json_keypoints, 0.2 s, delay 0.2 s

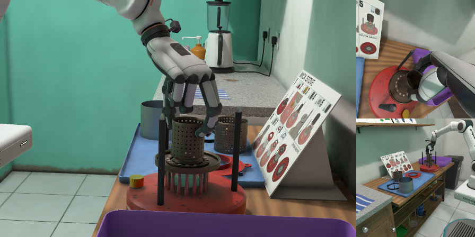R 752 -266 207, 0 0 -100, 87 -50 0, 65, tips 22 22 177, 34 109 178, 9 108 178, -15 61 80, -31 59 72. Camera 901 -1369 492, -15 96 -24, 99 16 3
{"arm": {"points": [752.2, -265.7, 327.0, 715.0, -245.0, 206.9, 789.0, -287.5, 207.0], "thumb": [21.5, 22.0, 176.6], "index": [33.9, 108.8, 178.0], "middle": [8.9, 108.5, 177.8], "ring": [-14.6, 60.9, 79.6], "little": [-31.2, 59.3, 72.4]}}

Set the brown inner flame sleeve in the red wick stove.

{"arm": {"points": [752.4, -266.1, 316.8, 722.1, -249.3, 196.7, 782.7, -284.1, 196.9], "thumb": [23.4, 46.6, 172.6], "index": [32.1, 95.2, 176.0], "middle": [8.9, 96.5, 174.8], "ring": [-14.9, 61.4, 79.2], "little": [-30.1, 58.4, 73.0]}}
